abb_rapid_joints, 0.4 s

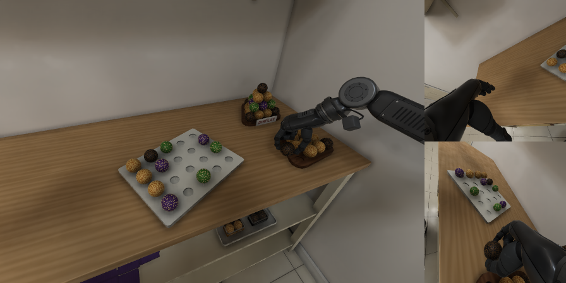R joints 108 76 -94 95 115 -66 -37, 484 -366 89, 0 0 -100, 61 79 0, 26, tips 14 18 124, 16 72 125, 7 45 63, -10 43 56, -22 42 51. L joints 149 68 -92 136 99 -111 91, 317 281 242, 0 0 -100, -88 -48 0, 96, tips 15 12 123, 21 -106 124, 4 -106 125, -13 -107 122, -28 -104 102. Torso joints 215. Base. Head -15 33. Camera 137 -23 452, 75 -21 -63, -25 -97 3
T_ROB_R: MoveAbsJ [107.9,76.0,-94.0,94.8,114.8,-65.9,-37.2], vmax, fine, tool0;
T_ROB_R: g_MoveTo 25.6;
T_ROB_R: Set_thumb [14.5,17.9,124.3];
T_ROB_R: Set_index [15.7,71.7,125.2];
T_ROB_R: Set_middle [6.7,45.3,62.8];
T_ROB_R: Set_ring [-10.1,42.5,56.0];
T_ROB_R: Set_little [-22.2,41.5,50.8];
T_ROB_L: MoveAbsJ [148.7,68.0,-92.1,136.5,99.4,-110.8,91.3], vmax, fine, tool0;
T_ROB_L: g_MoveTo 96.0;
T_ROB_L: Set_thumb [15.1,12.0,123.1];
T_ROB_L: Set_index [21.1,-105.7,124.2];
T_ROB_L: Set_middle [4.0,-106.2,125.3];
T_ROB_L: Set_ring [-12.5,-106.9,121.6];
T_ROB_L: Set_little [-28.1,-104.4,102.2];
Set_torso [215.4];
Set_base [0.0,0.0,0.0];
Set_head [-14.6,32.7];

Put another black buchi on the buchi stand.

T_ROB_R: MoveAbsJ [103.1,78.6,-93.3,85.5,115.7,-64.8,-43.8], vmax, fine, tool0;
T_ROB_R: g_MoveTo 10.2;
T_ROB_R: Set_thumb [15.0,26.1,123.3];
T_ROB_R: Set_index [16.5,63.4,123.8];
T_ROB_R: Set_middle [6.7,44.6,62.5];
T_ROB_R: Set_ring [-10.6,42.0,56.6];
T_ROB_R: Set_little [-21.6,41.7,51.4];
Set_base [0.0,-0.1,0.0];
Set_head [-14.7,32.7];
